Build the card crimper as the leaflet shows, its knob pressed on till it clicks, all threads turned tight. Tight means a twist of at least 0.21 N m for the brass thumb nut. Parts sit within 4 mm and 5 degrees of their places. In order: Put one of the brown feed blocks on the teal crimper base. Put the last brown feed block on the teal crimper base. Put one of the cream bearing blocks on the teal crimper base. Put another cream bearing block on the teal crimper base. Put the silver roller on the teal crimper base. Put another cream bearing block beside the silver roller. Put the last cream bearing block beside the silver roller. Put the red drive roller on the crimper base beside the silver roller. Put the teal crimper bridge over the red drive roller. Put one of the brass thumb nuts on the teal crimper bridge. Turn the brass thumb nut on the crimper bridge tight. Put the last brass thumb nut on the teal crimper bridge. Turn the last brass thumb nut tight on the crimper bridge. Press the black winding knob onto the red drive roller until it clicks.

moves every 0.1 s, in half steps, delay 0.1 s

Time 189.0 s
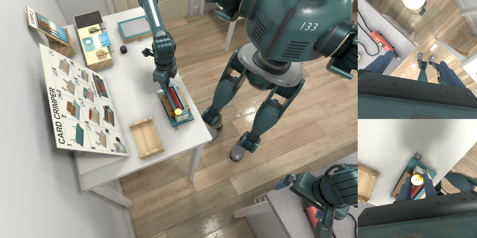C563 R490687388500600500538500593027e473619461 L585658270500600500420500561110e655611295

R500500500500520500500
R500500500500520500500
R500500500500518500500
R500500500500518500500
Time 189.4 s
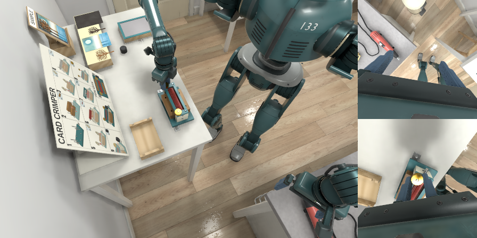C563 R490687388500600500550500587027e473619461 L585658270500600500420500561110e655611295

R500500500500520500500
R500500500500520500500
R500500500500518500500
R500500500500518500500
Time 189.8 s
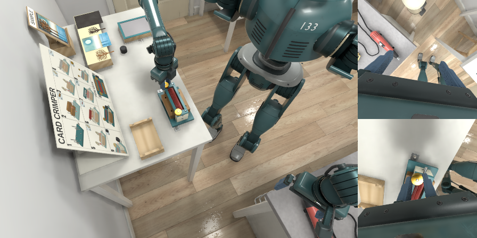C563 R490687388500600500562500579026e473619461 L585658270500600500420500561110e655611295

R500500500500518500500
R499500501500520500500
R500500500500500500500
hold
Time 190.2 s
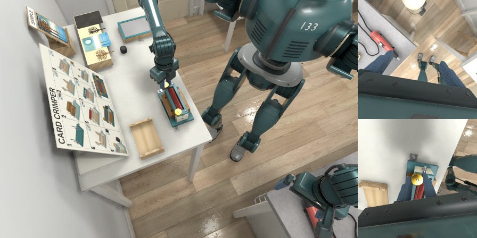C563 R490687388500600500570500572026e473619461 L585658270500600500420500561110e655611295

hold
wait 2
R500500500500504500500
R500500500500508500500
R500500500500508500500
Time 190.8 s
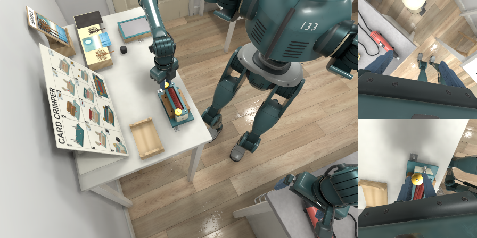C563 R490687388500600501568500573025e473619461 L585658270500600500420500561110e655611295

hold
hold
R500500500500504500514
hold
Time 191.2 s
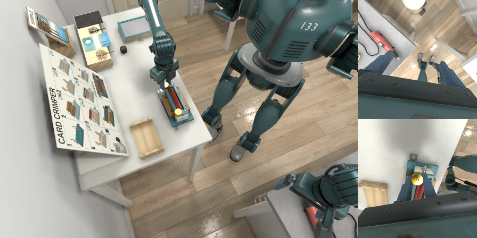C563 R490687388500600501569500572026e473619461 L585658270500600500420500561110e655611295

hold
hold
R500488500
R500468500
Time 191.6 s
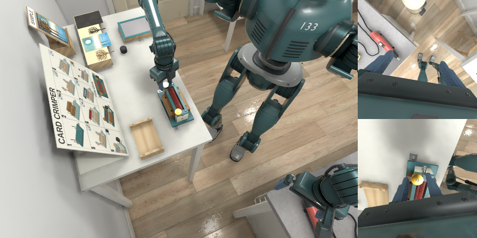C563 R490687388500600501570500571039e473619461 L585658270500600500420500561110e655611295

R490454513497502497520
R472450538494504494500
R454460561492504491500
R439478581490506490500
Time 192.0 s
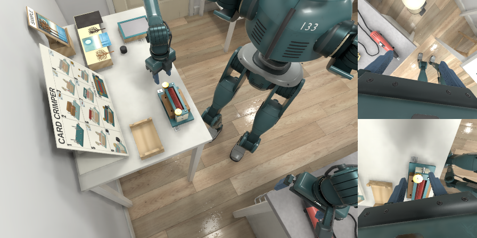C563 R486677393502600498572500570057e475617467 L585658270500600500420500561110e655611295

R432492588487508490500
R430498592486508488500
R430500592485508487500
R429500593485510487500e555504560
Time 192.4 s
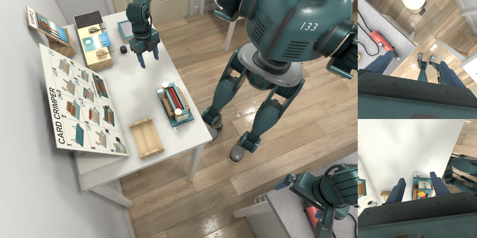C563 R471675412511599488575500566059e487617488 L585658270500600500420500561110e655611295

R429500591485510487500e547508546 Le499504499
R429502591485510487500e535506533
R430508589483510488500e525506520
R432516591483510488500
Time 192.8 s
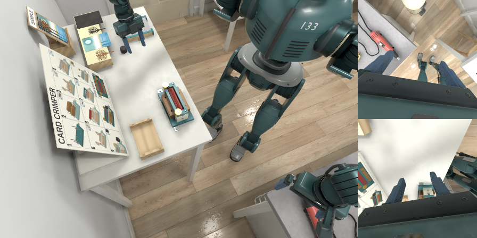C563 R456675431519595475580500560059e497618499 L585658270500600500420500561110e655611295

R433524586485508490500
R436538584486508491500
R445552570489506494500
R459562550492506494500
